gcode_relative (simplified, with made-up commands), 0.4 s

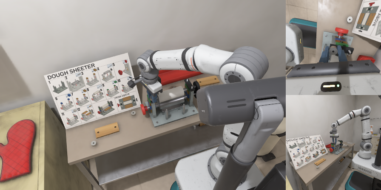R 408 218 924, 0 0 -100, 96 28 0, 25. Base. Camera -227 367 1697, 65 -11 -75, -28 -95 -10

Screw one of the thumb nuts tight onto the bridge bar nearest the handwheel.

G91 G1 X-1.0 Y0.2 Z0.0 A0.0 B0.0 C-22.0 S0.0
